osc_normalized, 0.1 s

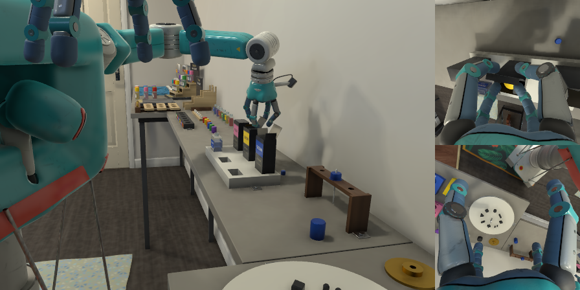R 295 -141 324, 0 0 -100, 0 100 0, 126, tips 0 -73 123, 72 0 123, 0 72 123, -72 0 123. L 403 566 139, 1 32 -95, 91 -39 -13, 34, tips 0 24 123, 24 0 123, 0 -24 123, -23 0 122. Base. Camera 424 -423 321, -14 96 -25, 99 15 1

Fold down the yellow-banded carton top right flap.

[0.000, 0.000, 0.000, 0.000, 0.000, 0.000, -1.00, 0.000, 0.000, 0.000, 0.000, 0.000, 0.000, 0.000, 0.000, 0.000, 0.000, 0.000, 0.000, 0.003, 0.001, -0.009, -0.098, -0.038, 0.003, 0.45, 0.000, 0.000, 0.000, 0.000, 0.000, 0.000, 0.000, 0.000, 0.000, 0.000, 0.000, 0.000, 0.000, 0.000, 0.000]
